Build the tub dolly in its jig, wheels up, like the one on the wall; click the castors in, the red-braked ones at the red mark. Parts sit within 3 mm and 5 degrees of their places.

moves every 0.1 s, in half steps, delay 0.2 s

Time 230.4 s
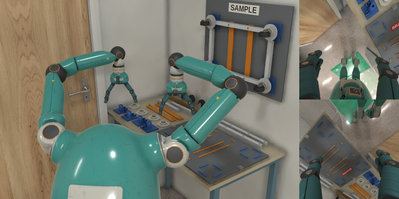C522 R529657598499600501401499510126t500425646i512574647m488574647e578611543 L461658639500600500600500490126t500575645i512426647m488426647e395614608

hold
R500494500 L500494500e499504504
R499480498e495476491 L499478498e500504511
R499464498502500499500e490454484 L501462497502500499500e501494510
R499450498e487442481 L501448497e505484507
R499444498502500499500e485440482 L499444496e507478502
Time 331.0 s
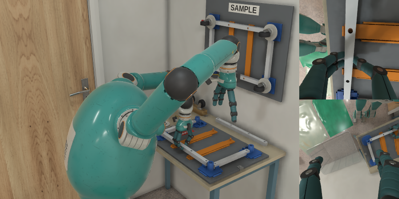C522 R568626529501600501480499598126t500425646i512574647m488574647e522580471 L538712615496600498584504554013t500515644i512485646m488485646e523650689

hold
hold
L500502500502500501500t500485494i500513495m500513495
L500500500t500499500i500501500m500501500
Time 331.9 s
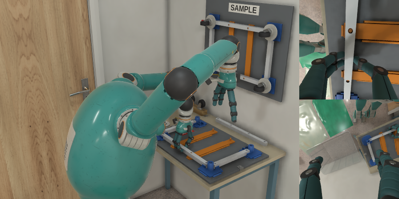C522 R568626529501600501480499598126t500425646i512574647m488574647e522580471 L538714615496600499584504554018t500518644i512482646m488483646e524652688

L500478500t500525501i500477500m500477500
L500476500t500528501i500473500m500473500
L500480500t500528500i500471500m500472500
L500488500t500525500i500472500m500472500
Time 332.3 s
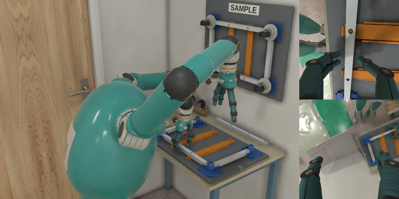C522 R568626529501600501480499598126t500425646i512574647m488574647e522580471 L538712615496600499584504554049t500534645i512468646m488468646e524650688

L500496500t500518500
hold
hold
hold
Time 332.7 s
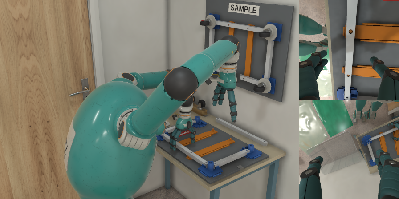C522 R568626529501600501480499598126t500425646i512574647m488574647e522580471 L538709615496600499584504554113t500565646i512435647m488435647e524649689

hold
B501499500
B505494500
B512487501
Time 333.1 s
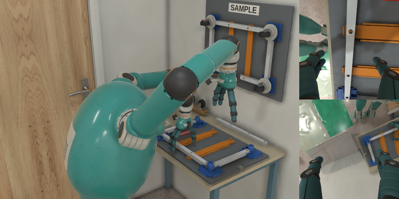C522 R568626529501600501480499598126t500425646i512574647m488574647e522580471 L538709615496600499584504554120t500569646i512433647m488432647e524649689

B519480502
B523476502
B521478501
B514485500
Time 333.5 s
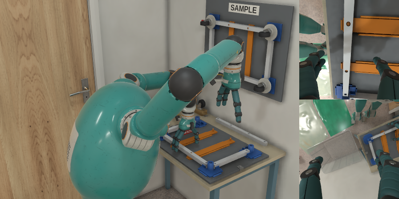C522 R573626526501600501479499598126t500425646i512574647m488574647e528580467 L543709612497600499584504554120t500569646i512433647m488432647e529649685

B506494500
hold
hold
hold
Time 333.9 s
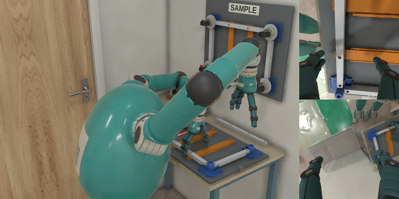C522 R583626520500600501479499598126t500425646i512574647m488574647e536580462 L552709606496600499584504554120t500569646i512433647m488432647e537649679

hold
hold
hold
L499498502
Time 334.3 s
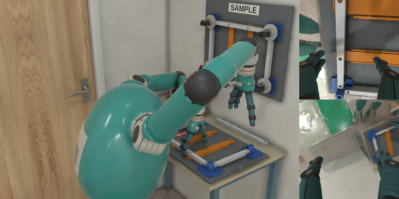C522 R582626521501600501479499598126t500425646i512574647m488574647e536580462 L551709607496600499584504554120t500569646i512433647m488432647e536649680

L505490504
L515484511
L534488531
L553496552501500498500
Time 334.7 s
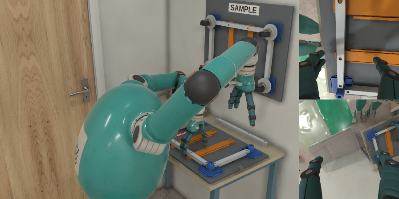C522 R582626521501600501479499598126t500425646i512574647m488574647e536580462 L551709607496600499584504554120t500569646i512433647m488432647e536648680

L569500566
L578500575
L580500575501500498500
L580500575
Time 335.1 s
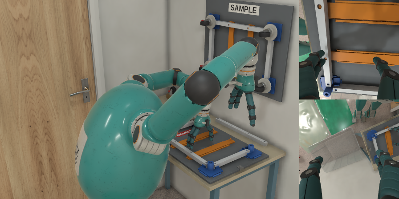C522 R582626521501600501479499598126t500425646i512574647m488574647e536580462 L562707617497600499584503554120t500569646i512432647m488432647e532645684

L580500575500500496500
L579500577
L579502577
L581500574502500496500e516492489
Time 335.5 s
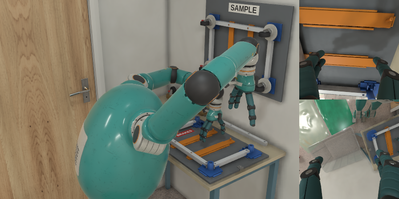C522 R582626520501600501479499598126t500425646i512574647m488574647e536580462 L579707634498600499584503554120t500569646i512432647m488432647e529643687

L579500573
L577502572
L564512562
L549520546502500496500
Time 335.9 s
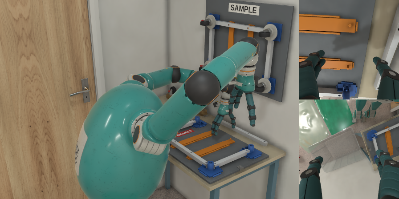C522 R582626521501600501479499598126t500425646i512574647m488574647e536580462 L596707650499600499584501554120t500569646i512432647m488432647e532642685

L530528526
L510530511
L501518503
L500506500
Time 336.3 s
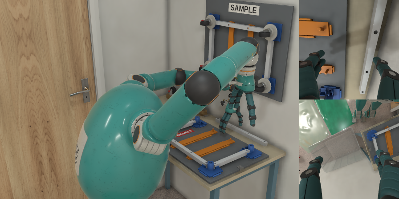C522 R582626521501600501479499598126t500425646i512574647m488574647e536580462 L607711661500600499584501554120t500569646i512432647m488432647e536645681

hold
hold
hold
L507504503502500501500
L515510507501502503500
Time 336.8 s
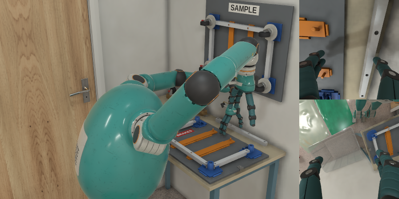C522 R582626521501600501479499598126t500425646i512574647m488574647e536580462 L608713661500600500584500554120t500569646i512432647m488432647e536646680

L516516507499502508500
L511518505495500511500
L506514501494500508500
L502510501495500506500
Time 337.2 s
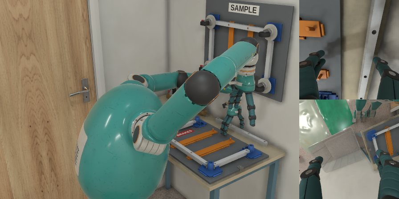C522 R582626521501600501479499598126t500425646i512574647m488574647e536580462 L610715662497600500584502554120t500569646i512432647m488432647e539647677

hold
L500502500499500502500
hold
hold
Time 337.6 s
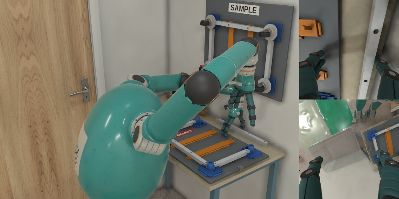C522 R582626521501600501479499598126t500425646i512574647m488574647e536580462 L610718662492600496584509554120t500569646i512432647m488432647e542649674

Lt500495500i500504500m500504500
L502498501t500488500i500512500m500511500
Lt500493500m500511500
L502502501t500504500i500511500m500511500
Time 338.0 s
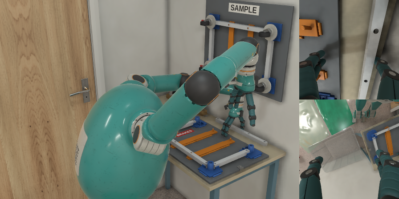C522 R582626521501600501479499598126t500425646i512574647m488574647e536580462 L610718662492600496584509554115t500567646i512435647m488434647e542649673

L501502503i500511500m500511500
L503502503i500512500m500511500
L505500504i500512500m500511500
L505500502501500498500i500512500m500511500
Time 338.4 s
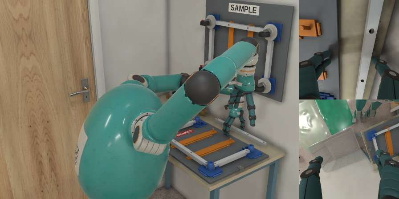C522 R582626521501600501479499598126t500425646i512574647m488574647e536580462 L611718663492600496584509554102t500568646i512449647m488449647e543649673

Li500512500m500511500
L501500503i500512500m500512500
L501502503i500512500m500512500
L502504501i500512500m500512500
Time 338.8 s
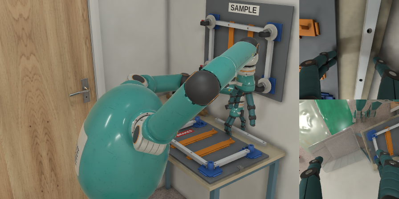C522 R582626520501600501479499598126t500425646i512574647m488574647e536580462 L612717663492600496584509554090t500569646i512462647m488461647e543649673

L502508501503500497500i500512500m500512500
L502510501i500513500m500513500
L501512503502500496500i500512500m500513500
L502506501502500495500i500506500m500508500
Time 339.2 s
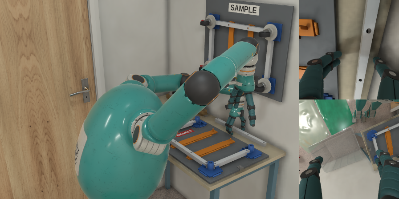C522 R582626520501600501479499598126t500425646i512574647m488574647e536580462 L612718663493600497584507554077t500569646i512476647m488473647e543649673

Li500505500m500506500
Lt500487501i500503499m500503499
Lt500472500i500512495m500511495
L500502500500500500500t500458497i500521490m500520490
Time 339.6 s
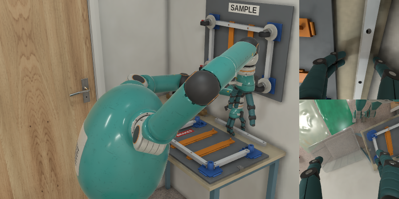C522 R582626520501600501479499598126t500425646i512574647m488574647e536580462 L612719664496600499584504554068t500569646i512485647m488483647e542649674

Lt500453491i500525487m500527487
Lt500465491i500521490
L501500498t500471489i500523491m500520493
hold
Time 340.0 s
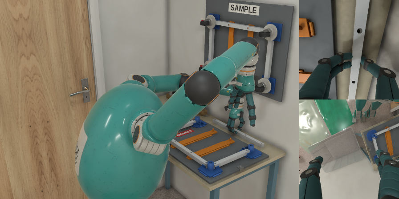C522 R582626521501600501479499598126t500425646i512574647m488574647e536580462 L612720664496600499584504554014t500532645i512501640m488501639e542650674

Lt500470489i500524490m500521492
Li500523487m500520490
Lt500468488
L496502498501500498500
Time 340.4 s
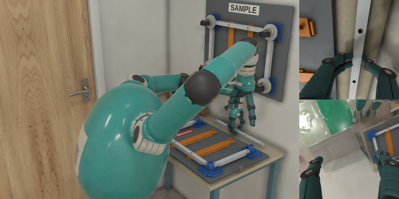C522 R582626520501600501479499598126t500425646i512574647m488574647e536580462 L612719664496600499584504554014t500534645i512504643m488503642e542649674

L492496494
L487484494
L486470492
L469458477i500523485m500519488
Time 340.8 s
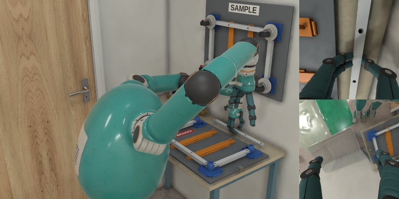C522 R582626521501600501479499598126t500425646i512574647m488574647e536580462 L611719663497600499584503554014t500535645i512504643m488504643e541649675

L446452465
L431448458
L430448456
L441458460497500501500
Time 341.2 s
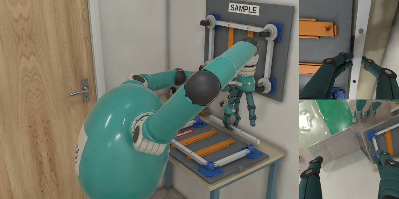C522 R582626521501600501479499598126t500425646i512574647m488574647e536580462 L602710657497600500584503554014t500535645i512504644m488504643e536645681

L455470469
L473492481i500524483m500520487
L486508492
L495510498
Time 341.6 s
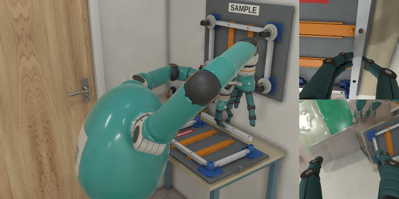C522 R582626521501600501479499598126t500425646i512574647m488574647e536580462 L591702649497600499584503554014t500535645i512504644m488504643e529640687

hold
hold
L500500500
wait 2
L495500498498498504500
L492504494497496507500
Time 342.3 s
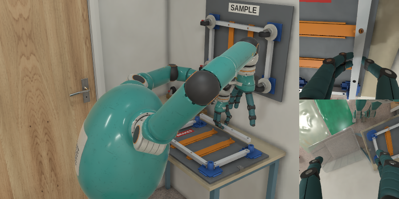C522 R582626521501600501479499598126t500425646i512574647m488574647e536580462 L590703649497600498584504554014t500535645i512504643m488504643e528641688

L494514495498496505500t500467489i500525482
L496522498
L497528501
L500530500
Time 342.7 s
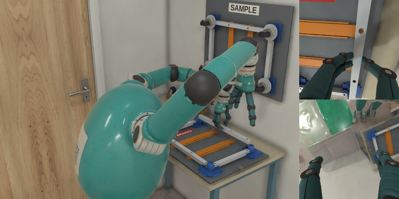C522 R582626521501600501479499598126t500425646i512574647m488574647e536580462 L588705648493600497583507555014t500535645i512504643m488504643e528641687

L500528500
L500522500
L500518500500500500500i500525481m500520486
L500516500
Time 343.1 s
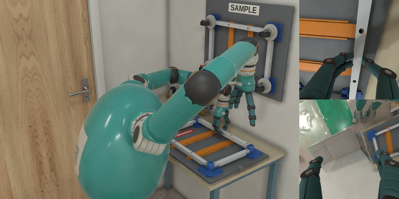C522 R582626521501600501479499598126t500425646i512574647m488574647e536580462 L588711648493600497583508556014t500535645i512505643m488504643e529644687

hold
hold
hold
Lt500482496i500514492m500511494
